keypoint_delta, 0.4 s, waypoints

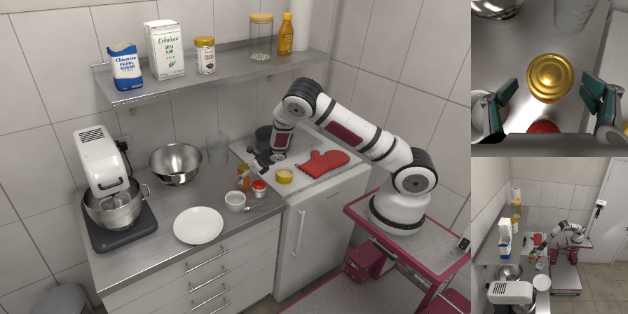R 36 872 1112, -51 77 39, 61 0 79, 107. Camera 1810, 0 57 82, 100 1 0

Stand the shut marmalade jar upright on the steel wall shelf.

R495515505499499501499499501
